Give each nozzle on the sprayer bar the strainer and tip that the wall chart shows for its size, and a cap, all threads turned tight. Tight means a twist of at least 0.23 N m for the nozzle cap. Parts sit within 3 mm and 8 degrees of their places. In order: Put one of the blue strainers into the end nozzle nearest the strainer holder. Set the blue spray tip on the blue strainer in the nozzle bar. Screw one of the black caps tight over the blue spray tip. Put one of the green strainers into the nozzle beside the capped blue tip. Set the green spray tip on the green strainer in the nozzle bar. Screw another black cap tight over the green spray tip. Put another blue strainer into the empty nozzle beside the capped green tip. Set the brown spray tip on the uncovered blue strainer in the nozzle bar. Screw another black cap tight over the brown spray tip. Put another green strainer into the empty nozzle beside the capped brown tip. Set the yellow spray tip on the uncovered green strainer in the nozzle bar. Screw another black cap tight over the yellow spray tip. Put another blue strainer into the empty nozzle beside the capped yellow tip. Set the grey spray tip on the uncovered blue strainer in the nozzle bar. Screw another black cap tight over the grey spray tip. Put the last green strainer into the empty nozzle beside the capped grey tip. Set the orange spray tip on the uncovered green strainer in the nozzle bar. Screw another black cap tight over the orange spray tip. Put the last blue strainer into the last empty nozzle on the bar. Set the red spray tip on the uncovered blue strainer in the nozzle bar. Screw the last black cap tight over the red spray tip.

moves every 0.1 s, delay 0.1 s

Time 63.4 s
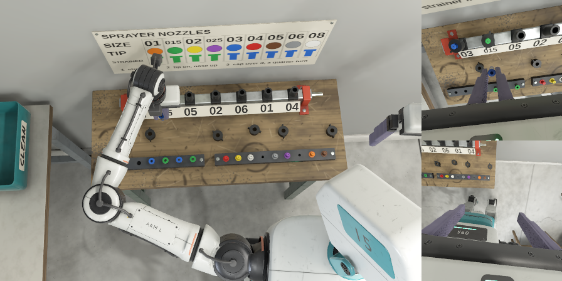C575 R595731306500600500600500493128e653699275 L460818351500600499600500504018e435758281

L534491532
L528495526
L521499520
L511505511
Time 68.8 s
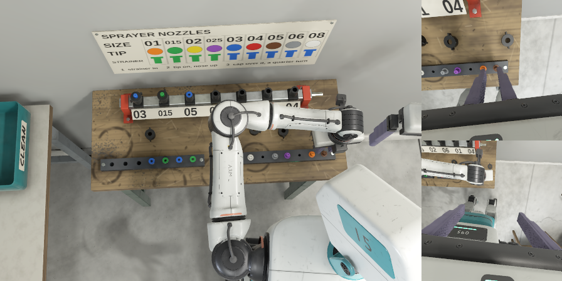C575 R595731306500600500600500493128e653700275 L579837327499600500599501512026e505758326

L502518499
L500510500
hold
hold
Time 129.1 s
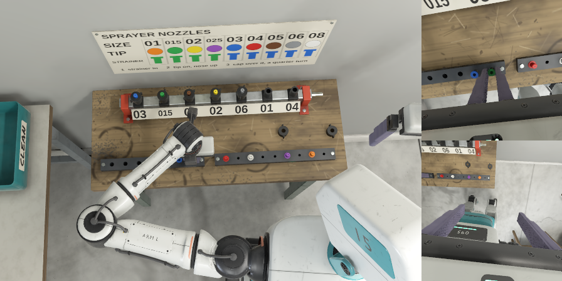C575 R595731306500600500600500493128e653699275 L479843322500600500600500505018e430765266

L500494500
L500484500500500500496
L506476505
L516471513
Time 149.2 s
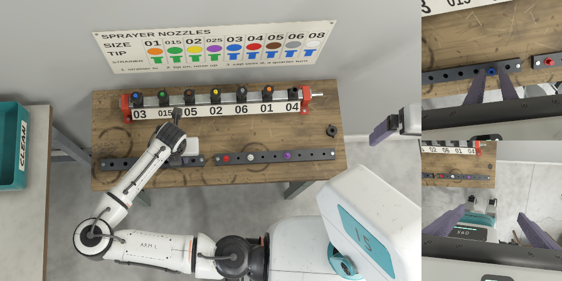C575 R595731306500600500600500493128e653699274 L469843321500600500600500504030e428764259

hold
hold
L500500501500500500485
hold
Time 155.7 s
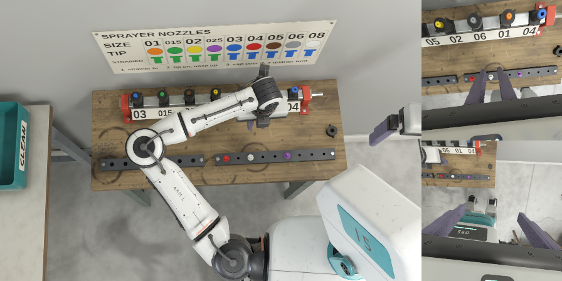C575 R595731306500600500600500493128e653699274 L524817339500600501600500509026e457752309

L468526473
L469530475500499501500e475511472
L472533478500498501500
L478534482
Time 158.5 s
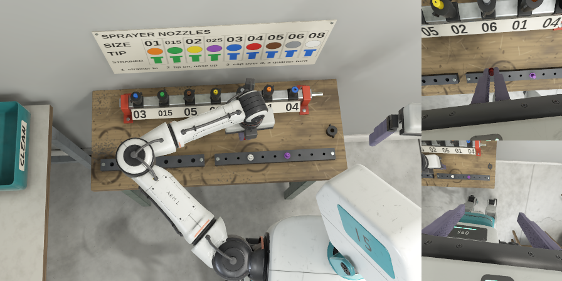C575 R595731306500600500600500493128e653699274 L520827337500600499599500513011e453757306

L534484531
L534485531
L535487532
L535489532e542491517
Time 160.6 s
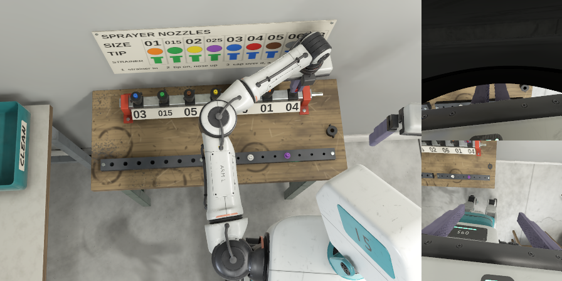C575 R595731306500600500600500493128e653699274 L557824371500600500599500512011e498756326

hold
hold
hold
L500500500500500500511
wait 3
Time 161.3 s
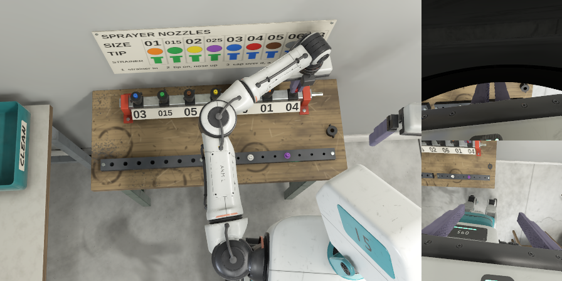C575 R595731306500600500600500493128e653699274 L558824371500600500599500513011e498756326

hold
hold
L500495500
L500486500
L506484493500498500528
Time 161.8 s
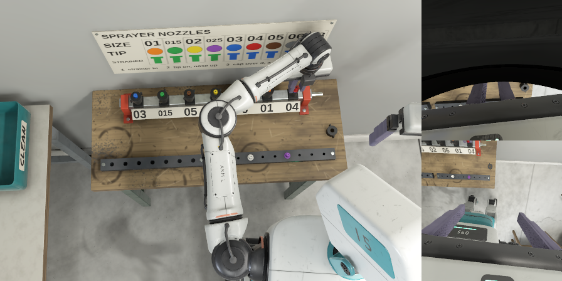C575 R595731306500600500600500493128e653699274 L557822371500600500599500513022e498756326

L516492479500494500500e502491499
L526503470500492500500
L532513468500491500500
L537520469500491500500
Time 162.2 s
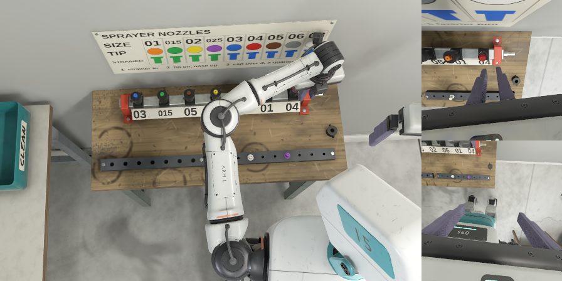C575 R595731306500600500600500493128e653699274 L564820364500600500598500520022e499753326

L537524471500491500500
L536527473500491500500
L534530476500491500500e527511499
L528530481500492499500
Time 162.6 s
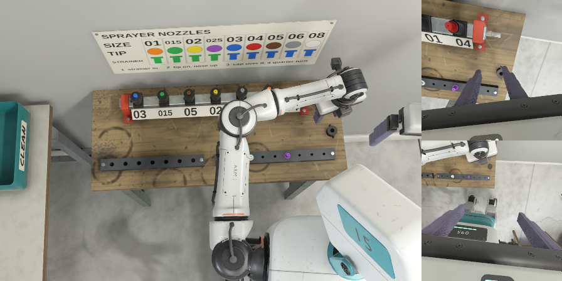C575 R595731306500600500600500493128e653699274 L582832350499600500594500535050e509758326

L518528487500492499500
L509524493500493500500
L504518498
L501511500
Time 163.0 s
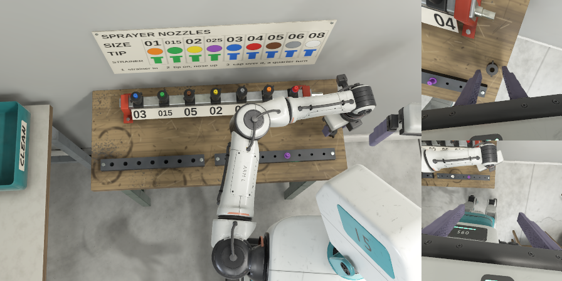C575 R595731306500600500600500493128e653699274 L589842345499600500590500544050e517763326

hold
hold
hold
hold
hold
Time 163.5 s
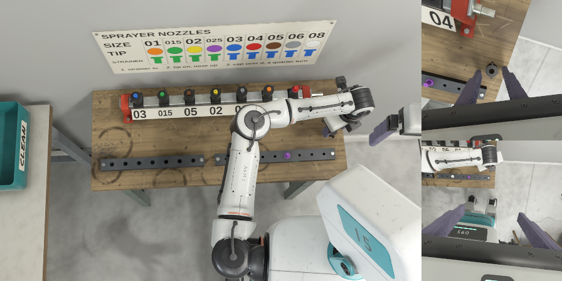C575 R595731306500600500600500493128e653699274 L589845345500600500590500545050e517765326

L500510500
L500519500500500499473
L500515500
hold
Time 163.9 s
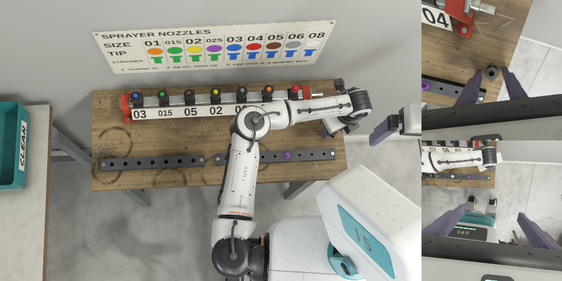C575 R595731306500600500600500493128e653699274 L589850345500600500590500545050e517767326

hold
hold
hold
hold
hold
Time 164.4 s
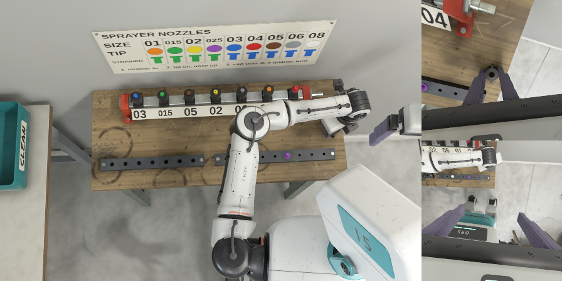C575 R595731306500600500600500493128e653699274 L589850345500600500590499545031e517768326

L500489500500500500490
L500477500
L498466502500496500500e498481501
L494459504499491501500e495474500
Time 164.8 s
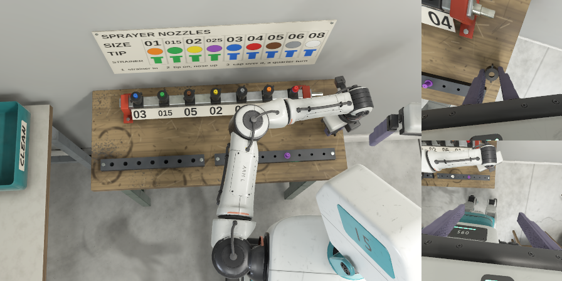C575 R595731306500600500600500493128e653699274 L589845345501600501590499544031e517766326

L488454510499490500500
L483452515500490500500
L476455520500489500500
L472460524500489500500
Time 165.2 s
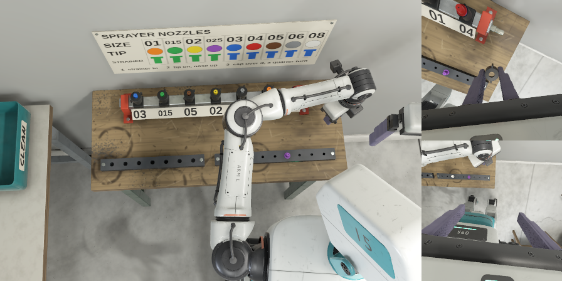C575 R595731306500600500600500493128e653699274 L584826349501600500582499557030e512755326

L467467529500490500500
L464475532500490501500
L461488533500490501500e482493498
L462502532500490501500
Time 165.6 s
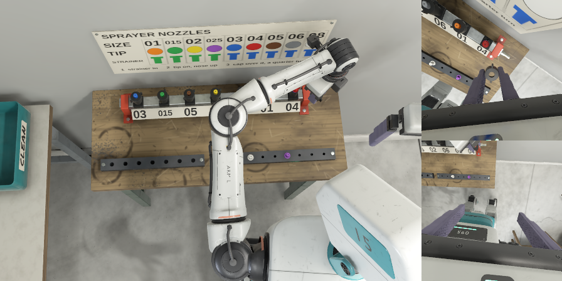C575 R595731306500600500600500493128e653699274 L568810363501600500571500571030e504749325

L473518524500490500500
L485528513500490500500
L494528505
L499522501
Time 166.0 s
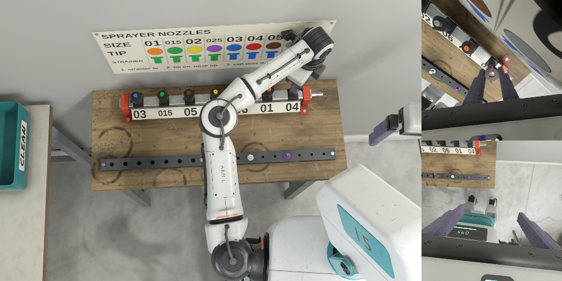C575 R595731306500600500600500493128e653699274 L557818371500600500560500580030e498752325

L500512500
L500504500
hold
hold
L500502500
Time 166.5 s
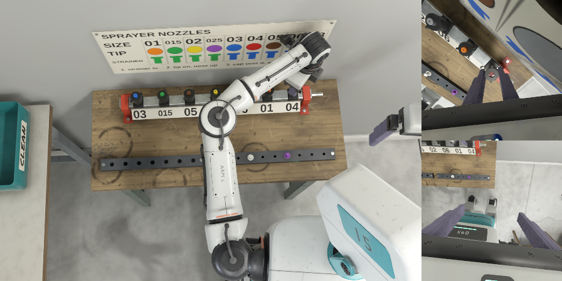C575 R595731306500600500600500493128e653699274 L557823371500600500560500580030e497755326

L500504500
L500506500
L500507500
L500506500
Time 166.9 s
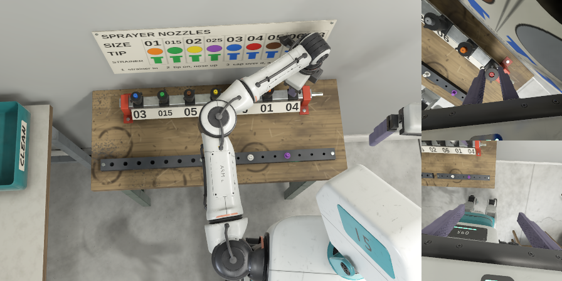C575 R595731306500600500600500493128e653699274 L557824371500600500560500580030e497756326

L499503500
hold
hold
hold
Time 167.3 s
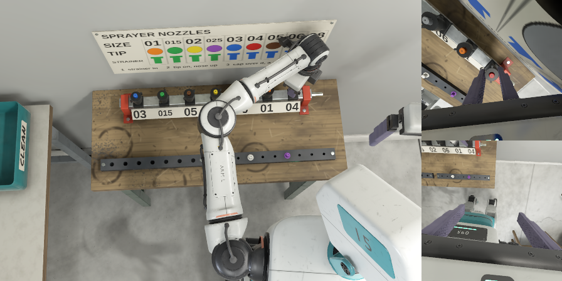C575 R595731306500600500600500493128e653699274 L557826371500600500560500580030e497757326

L500503500
L501505500500503500500
L501505500500522500500e501500500
L500502500500544500500e501498500
L500502500500554500500
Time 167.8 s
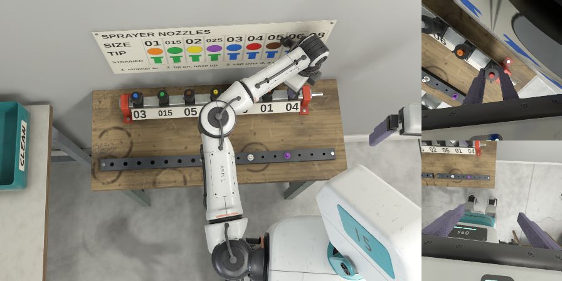C575 R595731306500600500600500493128e653699274 L557827371500600500564500576031e497757326

L500501500500556500500
L500501500500556500500
L500501500500556500500e500501500
L500500500500555500500
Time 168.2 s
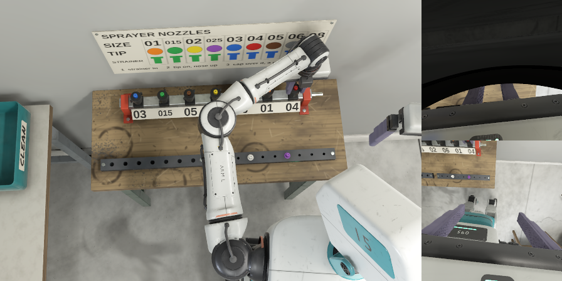C575 R595731306500600500600500493128e653699274 L557827371500600500600500497030e497758326

L500500500500551500500
L501500500500533500500
L501499500500513500500
hold
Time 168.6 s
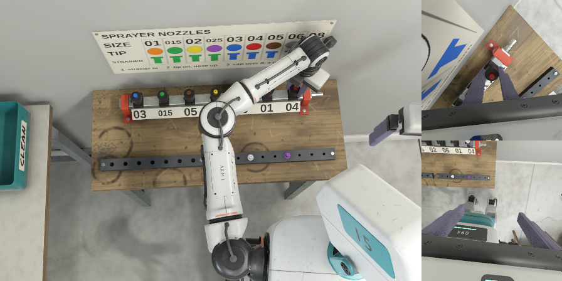C575 R595731306500600500600500493128e653699274 L557828371500600500578500437031e497759326

L500499499
hold
L500499499500502500517
hold
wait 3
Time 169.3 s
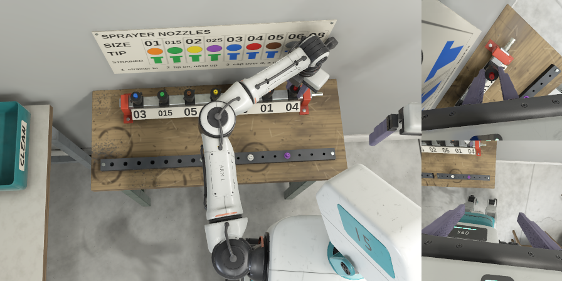C575 R595731306500600500600500493128e653699274 L557828371500600500575500433036e497759326

L500500500500500500500
L500498501
L500486501
L499473499500499500500
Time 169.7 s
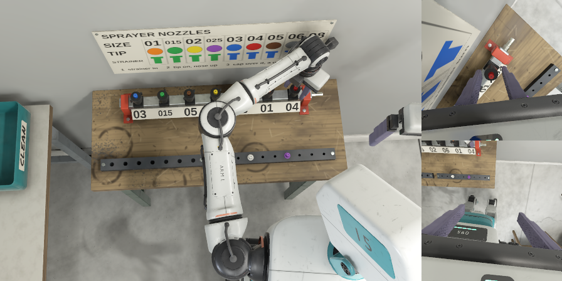C575 R595731306500600500600500493128e653699274 L558827371500600500574500433048e497759326

L493468491500493500500e490481497
L486469482500486500500e477481494
L481475475500483500500e470484492
L478481470499483500500
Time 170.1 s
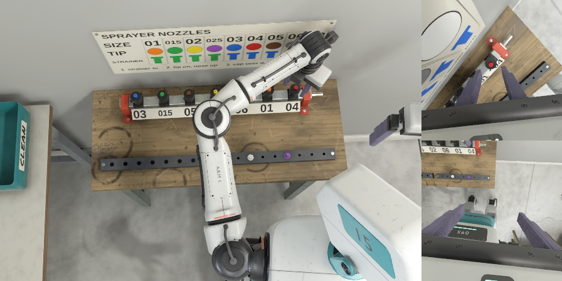C575 R595731306500600500600500493128e653699274 L556816369500600500579500439048e493752325

L476487468499483500500
L475489467499483500500
L475491466499483500500
L475493466499483500500
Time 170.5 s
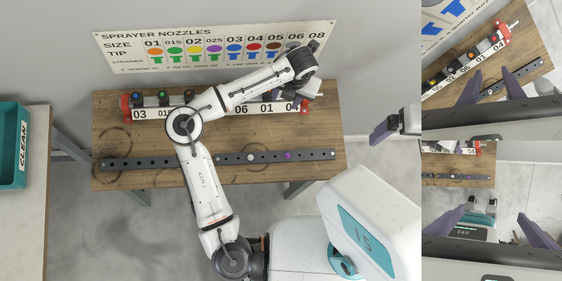C575 R595731306500600500600500493128e653699274 L546808356500600501592500461048e478748320

L475495466499483500500e470494483
L475496467499483501500
L478497471499483501500
L483498476499484500500
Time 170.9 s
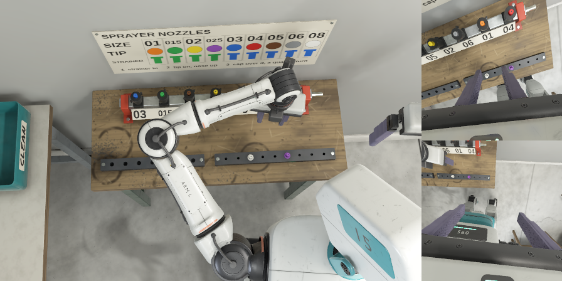C575 R595731306500600500600500493128e653699274 L535805341500600501599500486048e464746312

L490500487499490500500
L497500496
hold
L500500500
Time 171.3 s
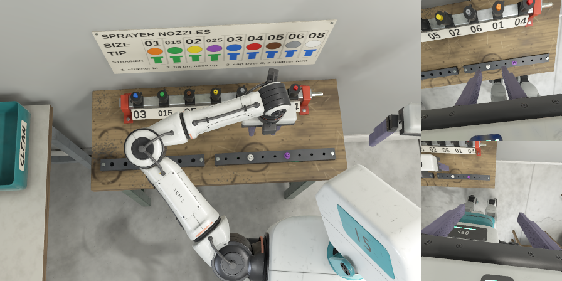C575 R595731306500600500600500493128e653699274 L529805333500600501600500504048e458746308

L500500500500500500500
hold
hold
hold
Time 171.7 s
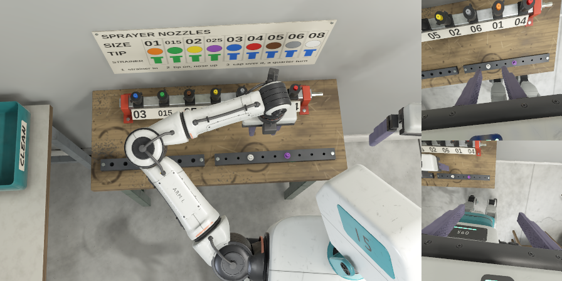C575 R595731306500600500600500493128e653699274 L529805333500600500600500504048e458746308

hold
hold
hold
hold
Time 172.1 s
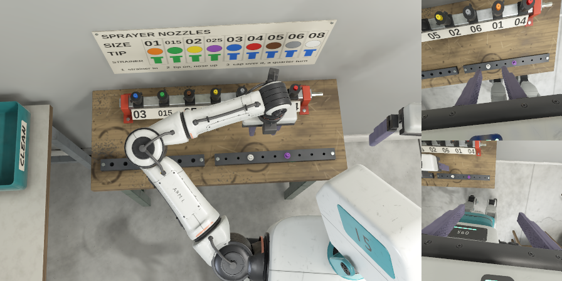C575 R595731306500600500600500493128e653699274 L529805333500600500600500504048e458746308

done
